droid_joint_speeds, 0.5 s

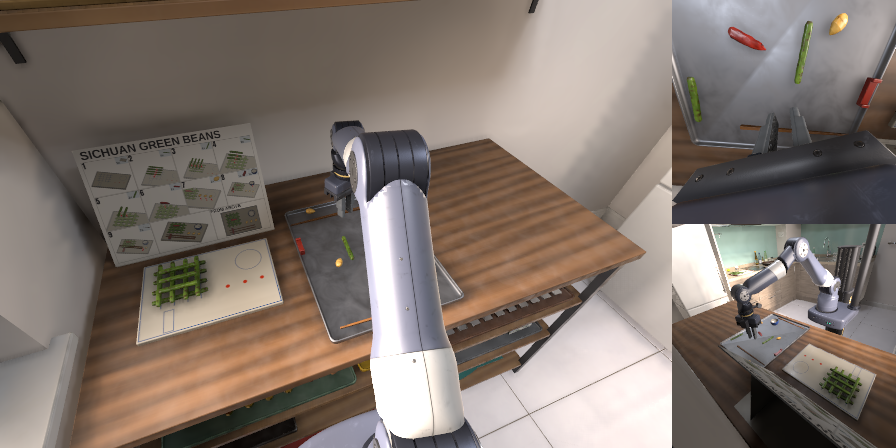R joints 9 57 50 0 74 -35, 652 -97 76, -1 1 -100, -43 90 1, 20. Torso joints 505. Base. Camera 20 129 674, 68 -21 -70, -30 -95 0

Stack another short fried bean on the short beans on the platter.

[0.35, 0.26, -0.48, 0.00, 0.22, 0.27, 0.82, 0.000, 0.000, 0.000, 0.000]
